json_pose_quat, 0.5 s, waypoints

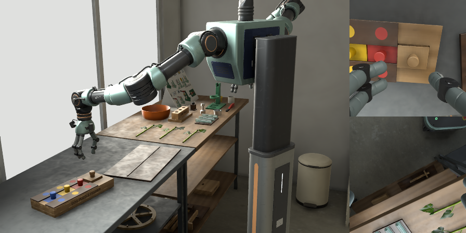R 365 -365 294, 0 0 -100, 0 100 0, 126, tips 0 -75 146, 12 74 147, -12 74 147. L 378 612 162, -2 2 -100, 27 -96 -2, 49, tips 0 34 145, 12 -33 147, -12 -33 147. Base. Camera -1079 1358 770, 73 -62 -27, -65 -76 -2
{"right": {"position": [0.365, -0.365, 0.294], "rotation": [0.001, 0.001, -1.000, -0.001], "gripper": 0.126, "thumb": [0.000, -0.075, 0.146], "index": [0.012, 0.074, 0.147], "middle": [-0.012, 0.074, 0.147]}, "left": {"position": [0.378, 0.612, 0.162], "rotation": [0.009, -0.991, -0.134, 0.010], "gripper": 0.049, "thumb": [0.000, 0.034, 0.145], "index": [0.012, -0.033, 0.147], "middle": [-0.012, -0.033, 0.147]}, "base": [0.000, 0.000, 0.000]}

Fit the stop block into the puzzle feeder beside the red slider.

{"right": {"position": [0.366, -0.366, 0.293]}, "left": {"position": [0.386, 0.625, 0.185], "rotation": [0.005, -0.991, -0.134, 0.011], "gripper": 0.050, "index": [0.012, -0.031, 0.146]}}
